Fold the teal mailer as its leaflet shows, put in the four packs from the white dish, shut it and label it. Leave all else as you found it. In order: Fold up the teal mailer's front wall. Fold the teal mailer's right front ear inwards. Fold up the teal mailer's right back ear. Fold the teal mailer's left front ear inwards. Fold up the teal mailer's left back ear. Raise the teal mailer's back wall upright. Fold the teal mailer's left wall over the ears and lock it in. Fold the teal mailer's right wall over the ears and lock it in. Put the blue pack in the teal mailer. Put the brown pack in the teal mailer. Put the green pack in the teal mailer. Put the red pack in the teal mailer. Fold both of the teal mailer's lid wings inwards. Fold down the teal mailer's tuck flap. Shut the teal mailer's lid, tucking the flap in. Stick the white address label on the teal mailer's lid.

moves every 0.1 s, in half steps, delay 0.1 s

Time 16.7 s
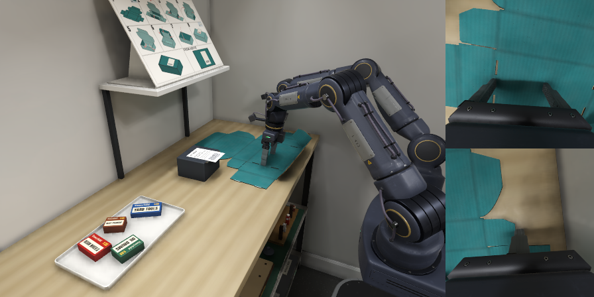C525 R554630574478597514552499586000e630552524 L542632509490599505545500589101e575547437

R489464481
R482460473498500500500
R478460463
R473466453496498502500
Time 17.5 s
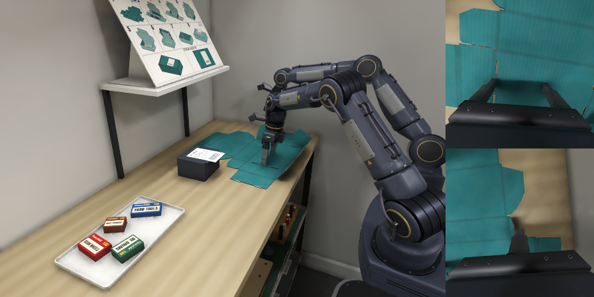C525 R546618561475597508551506586000e629549519 L542632509490599505545500589101e575547437

R469518448485500511500
R476530459485500511500
R480536465485500511500
R487536475488500507500
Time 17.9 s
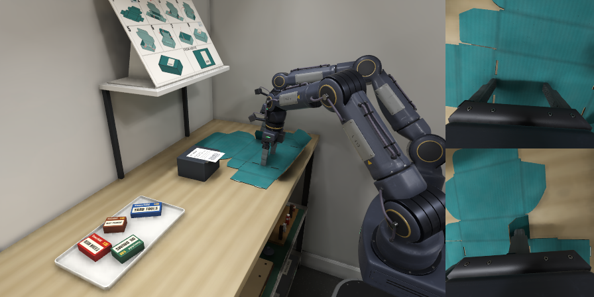C525 R541622552468595498551519584000e628550520 L542632509490599505545500589101e575547437

R491530482492500502500 L500524492500502498477
R495518490 L499500486500502500500
R498506496 L494474472500502500460
R502480500504500500500 L485466441504504504460
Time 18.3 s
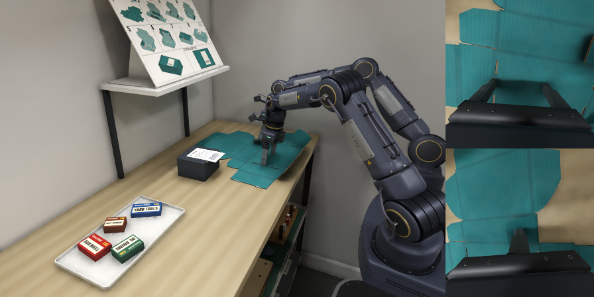C525 R539628549466594493550524583000e627552521 L542632508490599504545501589100e575545435

R508462500508500498529 L475472413506506508460
R527464484510500491500 L472488395507506510460
R546482467511500487540 L470492392507506512460
R555496455513500487540 L472494393505506512460
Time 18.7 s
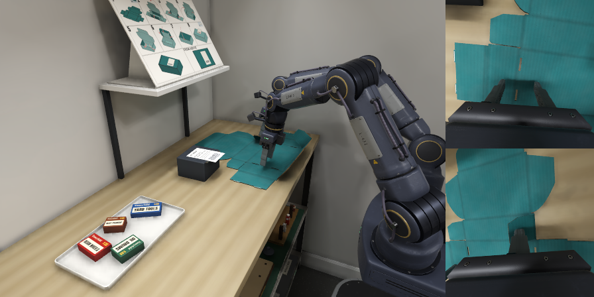C525 R542622547470595498551518584000e631546517 L537627490485598509548499588061e576535417

R553504451513500487540 L482496397505506512460
R549516447511500487540 L510500403507504514460
R541526446511500489540 L545504417509502516463
R533534454510500491538 L572508434509500518500
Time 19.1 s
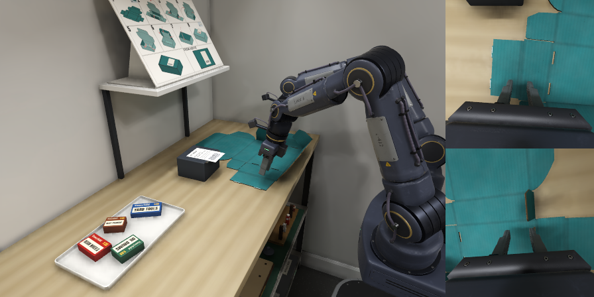C525 R553625537478597507552506585055e635538509 L536626469476596515551500586021e582528399

R524538463508498494500 L583510449511500517500
R515542479 L583512477509500518500
R506540492 L573510508507500514500
R502528500 L552508537505500510500
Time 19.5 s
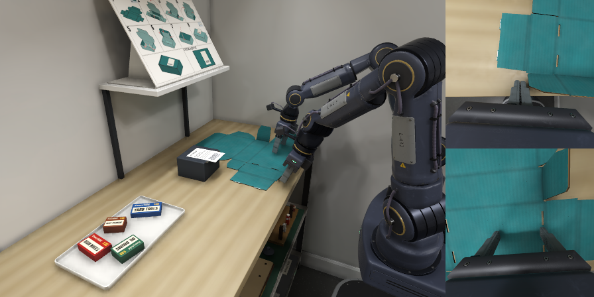C525 R557632531481598511551500586086e635538507 L552628461464591522552500586000e592525392

L531506550504500506500
L512504535
hold
L500500502
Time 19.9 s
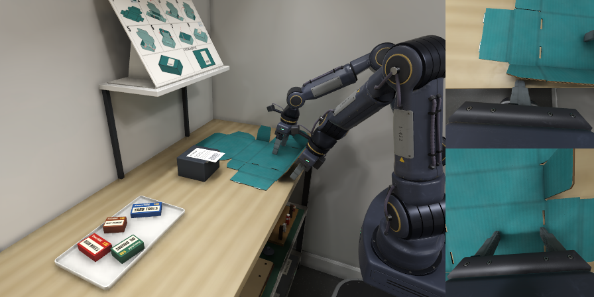C525 R557632531481598511551500586086e634538507 L558629469461589524552500586000e593525399

L500500500
hold
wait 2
L498500502
hold
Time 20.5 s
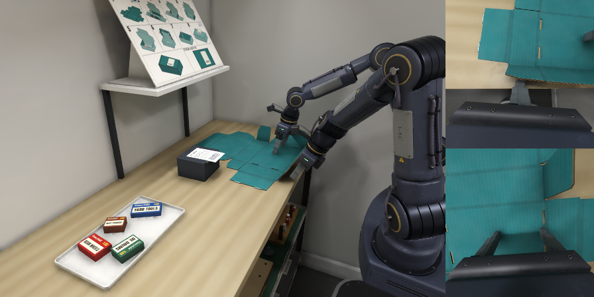C525 R557632531481598511551500586086e634538507 L558629469461589524552500586000e593525399

hold
hold
L476498505498500496500
L453496511496500494500
L445488515
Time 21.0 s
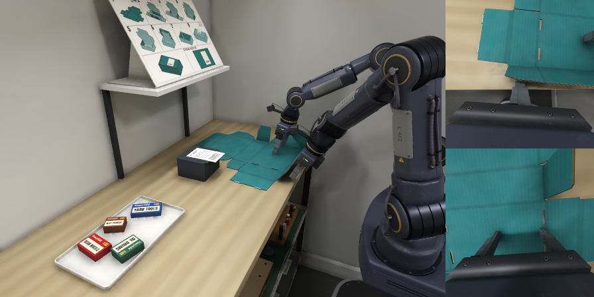C525 R557632531481598511551500586086e634538507 L555629470463590523552500586000e591525400

L453480521498500498500
L462474532498500496500
L468474544498500494500
L481476555500500496500
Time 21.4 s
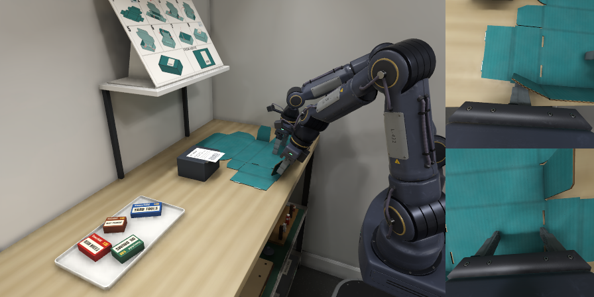C525 R557632531481598511551500586086e634538507 L545625475465592521552500586000e586527403

L495480558506500500500
L511486555514500499500
L523492551520500499500
L535498544524500497500
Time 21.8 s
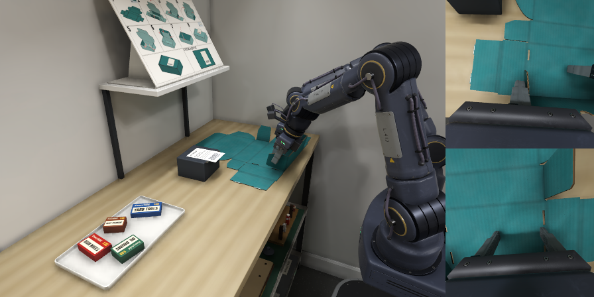C525 R557632531481598511551500586086e634538507 L545622486467591526552494585000e586528408

L540504536524498497500
L540508526520498495500
L537512516516500495500
L525510509510500495500
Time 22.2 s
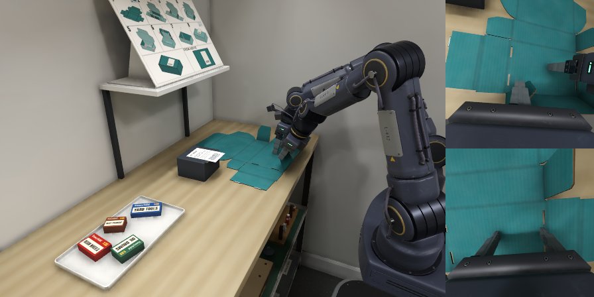C525 R557632531481598511551500586086e634538507 L553623493469587539550480584000e588528408

L514500501506500498500
L515472487
L516444471500500498500
L498434460494502496500
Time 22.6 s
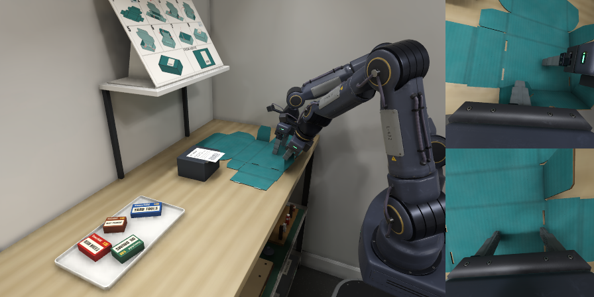C525 R557632531481598511551500586086e634538507 L557620492470585543550476583000e590526402

L468440458488502495500
L436460466484502493500
L414480473479504491500
L403496480479504491500
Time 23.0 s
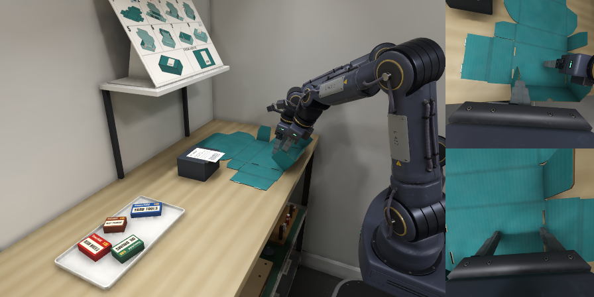C525 R557632531481598511551500586086e634538507 L549609484474590535550481584000e585527396

L401502484480502493500
L401512492482502495500
L406522503486502499500
L407534511488500501500
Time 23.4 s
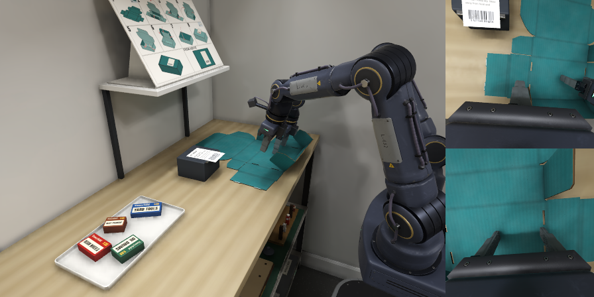C525 R557632531481598511551500586086e634538507 L528611482480595523552490585000e576532405

L407540515490500503500
L409544517490500503500
L417546517490500505500
L443554517
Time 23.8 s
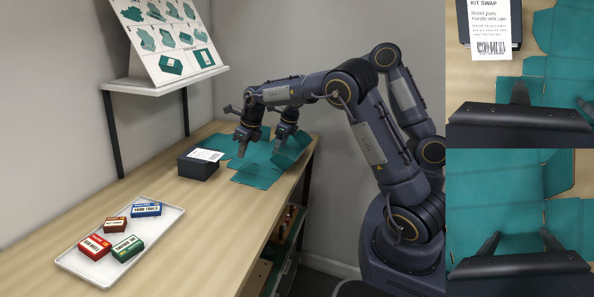C525 R557632531481598511551500586086e635538507 L509619485479597516552497585000e565542418

L471556514498500502500
L490536509
hold
L502500500
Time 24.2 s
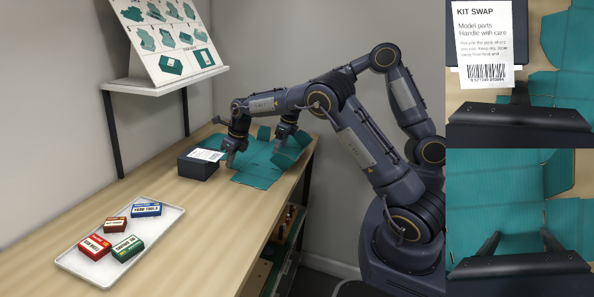C525 R557632531481598511551500586086e635538507 L503628488478597514552500585000e562546422

hold
hold
L502510502
L502522502
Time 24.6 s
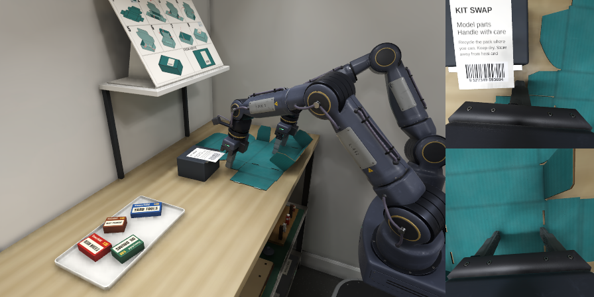C525 R557632531481598511551500586086e634538507 L503628488478597514552500585000e562546422

L504526502
L504518504
L504510508
L507506512
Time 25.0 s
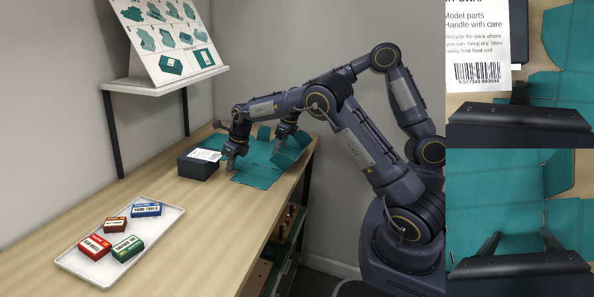C525 R557632531481598511551500586086e634538507 L503632488478596514552500585000e562547423

L509506516
L511504517
L509498516
L507490512
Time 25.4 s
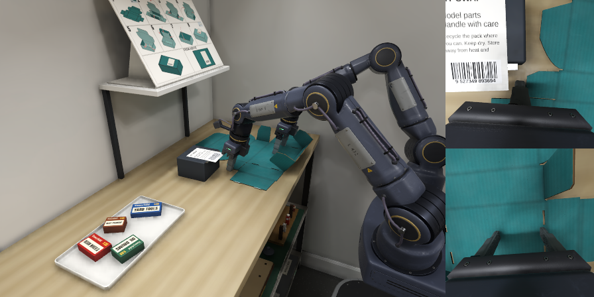C525 R557632531481598511551500586086e635538507 L504632489478597513552500586000e562547424

L504480506
L504470508
L507468512
L511464517
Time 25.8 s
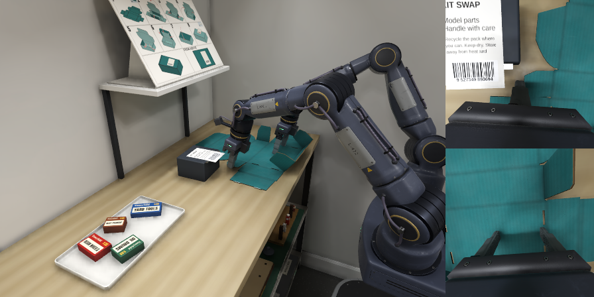C525 R557632531481598511551500586086e635538507 L505628490478597513552500585000e563546424

L515460525
L520460533
L526466543504500498500
L531476548508500496500
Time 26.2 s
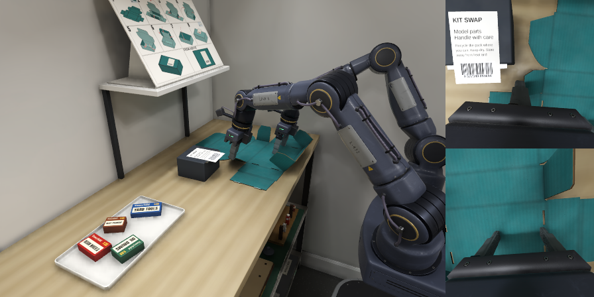C525 R557632531481598511551500586086e634538507 L507620494478597513552500586000e565545426

L535490556512500493500
L533498556514500493500
L531508552516500491500
L529520546516500491500
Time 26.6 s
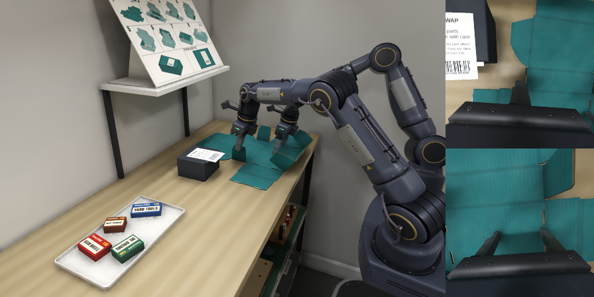C525 R557632531481598511551500586086e634538507 L514618505482596521552491585000e566547429

L524530539517500489500
L520536533517500489500
L513534523512500493500
L511530517506500496500
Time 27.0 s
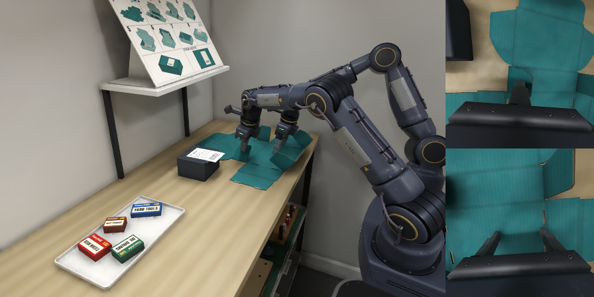C525 R557632531481598511551500586086e635538507 L519625513489594532550478584000e563550430

L506520508
L498508504
L473498516498500502500
L446492529492500506500
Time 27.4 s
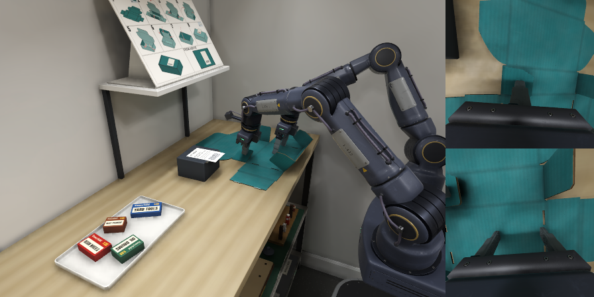C525 R557632531481598511551500586086e634538507 L519628515490594533550476583000e562552432

L429492522484500509500
L430492504481500511500
L442494475477500513500
L462496458475500513500
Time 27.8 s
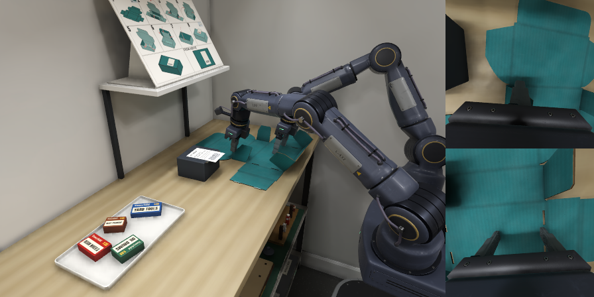C525 R557632531481598511551500586086e635538507 L505627518484596522551488585000e560564442

L490496461482500509500
L513498475
L521492485498500500500
L517486489
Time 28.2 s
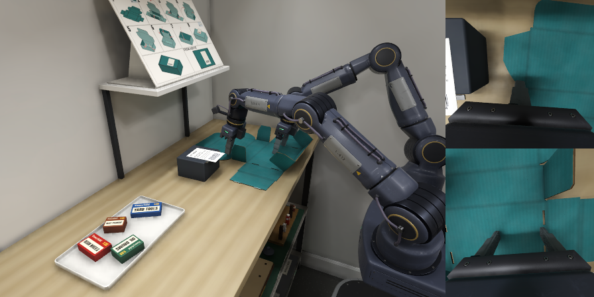C525 R557632531481598511551500586086e635538507 L504626511479597513552500586000e562561440

L519478489498500496500
L523470487498500494500
L529464484500500498500
L537468482502500502500
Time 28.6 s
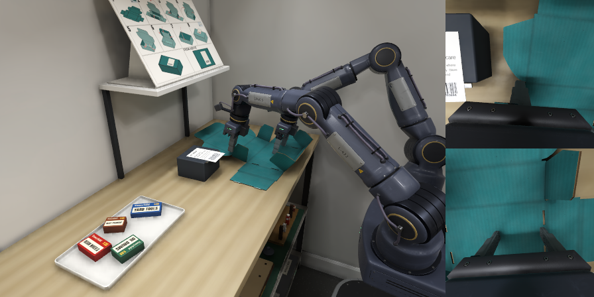C525 R557632530481598511551500586085e635537507 L507621509480597512551500586000e564556438

L543474477504500506500
L545480475505502510500
L547488473505502510500
L547496475504500508500
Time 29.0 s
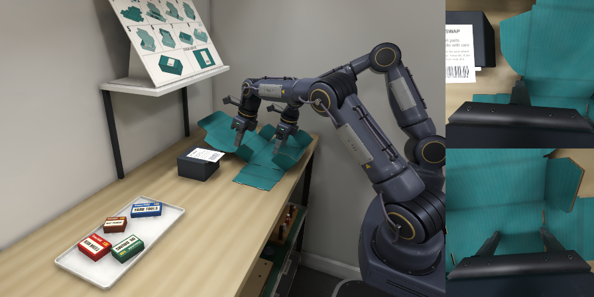C525 R557632530482598511551500586085e635538507 L514614505473595516552500585000e571544429

L543504476504500506500
L539508478504500506500
L533512482502500504500
R500520502500502498492 L525514487500500502500
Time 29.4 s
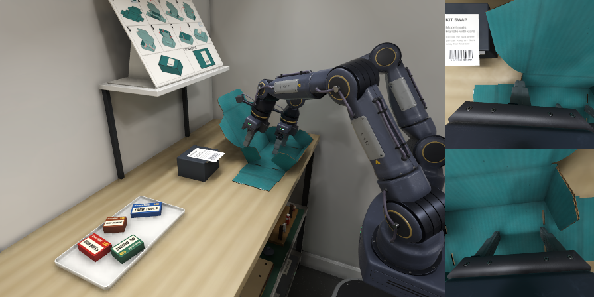C525 R557632530481598511551500586085e634538507 L521613500467592520552500585000e577537423

R502492500500502502500 L518516491500500502500
R504458498502502506482 L510518495
R506416498507502510500
R510400501509502512476
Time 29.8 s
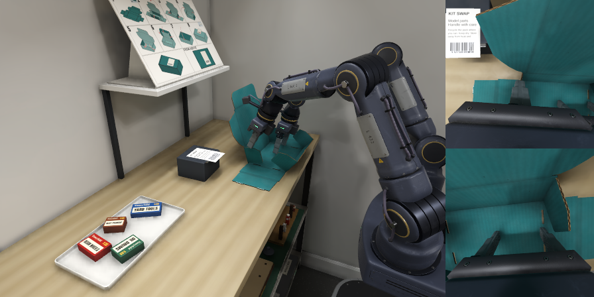C525 R557626530479597512551500586072e639535505 L523614499465591521552500586000e579535421

R528424528511502517500
R545454555513500523493
R550482563513500523500
R539494550511500517500
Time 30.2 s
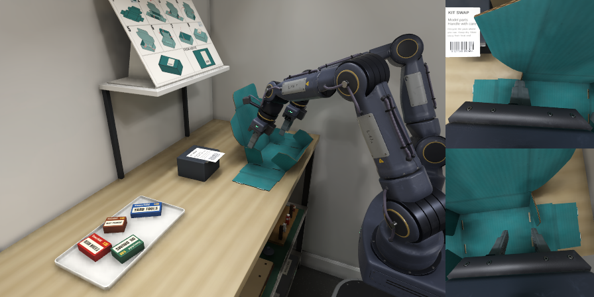C525 R564613537467592520552500586048e654530504 L524614499465591521552500585000e579535421

R524500529507500510500
hold
R502500500
hold
